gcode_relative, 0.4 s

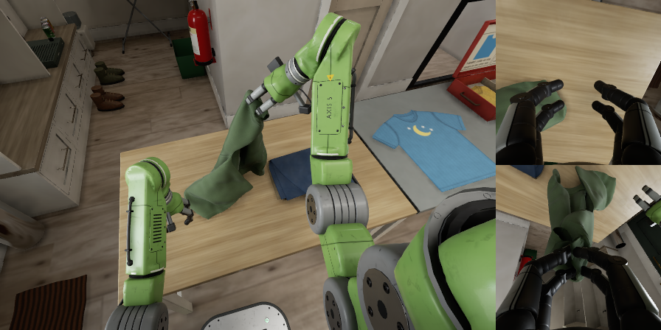R 588 -169 1235, 42 43 -80, -60 79 11, 0, tips 19 -12 146, 18 0 139, -18 8 144, -18 -8 144. L 449 130 946, 0 0 -100, -17 99 0, 46, tips 18 31 147, 18 -31 147, -18 -31 147, -18 31 147. Base. Camera 105 -19 1651, 57 -15 -81, -25 -97 0

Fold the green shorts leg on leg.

T2 G91 G1 X0.0 Y-1.1 Z-0.6 A0.0 B0.0 C0.0 S45.9
